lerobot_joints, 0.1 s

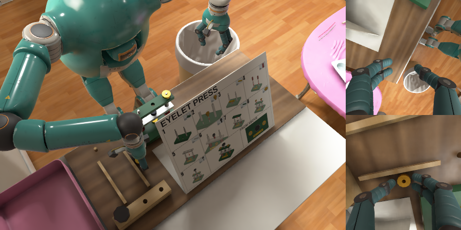R joints 111 68 -79 109 93 -82 -105, 501 -172 34, 1 1 -100, -99 15 -1, 34, tips 0 -25 145, 12 26 146, -12 25 146. L joints 143 92 -84 129 -60 94 -90, 374 232 214, 0 0 -100, -93 -37 0, 46, tips 0 32 145, 12 -31 146, -12 -31 146. Torso joints 342. Base. Camera 834 -287 900, -40 31 -86, 60 80 1
{"right_j1.pos": 111.3, "right_j2.pos": 68.2, "right_j3.pos": -79.3, "right_j4.pos": 109.3, "right_j5.pos": 92.8, "right_j6.pos": -81.9, "right_j7.pos": -105.3, "right_grip.pos": 27, "right_thumb_x.pos": 0.0, "right_thumb_y.pos": -25.4, "right_thumb_z.pos": 144.8, "right_index_x.pos": 11.5, "right_index_y.pos": 26.0, "right_index_z.pos": 146.0, "right_middle_x.pos": -11.5, "right_middle_y.pos": 25.1, "right_middle_z.pos": 146.4, "left_j1.pos": 142.7, "left_j2.pos": 92.3, "left_j3.pos": -83.5, "left_j4.pos": 129.2, "left_j5.pos": -60.2, "left_j6.pos": 94.5, "left_j7.pos": -90.2, "left_grip.pos": 36, "left_thumb_x.pos": 0.0, "left_thumb_y.pos": 31.8, "left_thumb_z.pos": 144.9, "left_index_x.pos": 11.5, "left_index_y.pos": -31.3, "left_index_z.pos": 146.5, "left_middle_x.pos": -11.5, "left_middle_y.pos": -31.0, "left_middle_z.pos": 146.5, "t1.pos": 341.7, "forward.pos": 0.0, "left.pos": 0.0, "turn_left.pos": 0.0}

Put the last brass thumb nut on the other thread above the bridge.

{"right_j1.pos": 110.9, "right_j2.pos": 68.1, "right_j3.pos": -79.4, "right_j4.pos": 109.2, "right_j5.pos": 92.4, "right_j6.pos": -81.5, "right_j7.pos": -105.3, "right_grip.pos": 22, "right_thumb_x.pos": 0.0, "right_thumb_y.pos": -22.3, "right_thumb_z.pos": 144.4, "right_index_x.pos": 11.5, "right_index_y.pos": 23.3, "right_index_z.pos": 146.1, "right_middle_x.pos": -11.5, "right_middle_y.pos": 22.4, "right_middle_z.pos": 146.0, "left_j1.pos": 142.7, "left_j2.pos": 92.3, "left_j3.pos": -83.5, "left_j4.pos": 129.2, "left_j5.pos": -60.1, "left_j6.pos": 94.5, "left_j7.pos": -90.2, "left_grip.pos": 37, "left_thumb_x.pos": 0.0, "left_thumb_y.pos": 31.2, "left_thumb_z.pos": 145.0, "left_index_x.pos": 11.5, "left_index_y.pos": -31.2, "left_index_z.pos": 146.4, "left_middle_x.pos": -11.5, "left_middle_y.pos": -30.9, "left_middle_z.pos": 146.4, "t1.pos": 341.7, "forward.pos": 0.0, "left.pos": 0.0, "turn_left.pos": 0.0}
